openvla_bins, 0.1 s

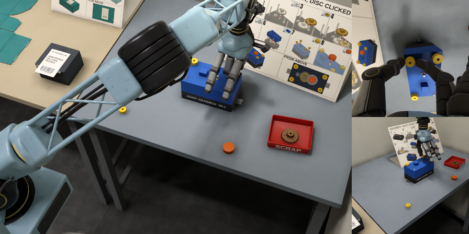R 193 -152 1555, 7 59 80, -54 70 -47, 23, tips 0 -24 176, 30 125 156, 0 22 177, -30 126 156. Base. Camera 1291, -6 -59 -80

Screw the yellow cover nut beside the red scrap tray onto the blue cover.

128 128 128 128 128 128 8 128 133 125 128 128 128 128 128 128 128 128 128 128 128 128
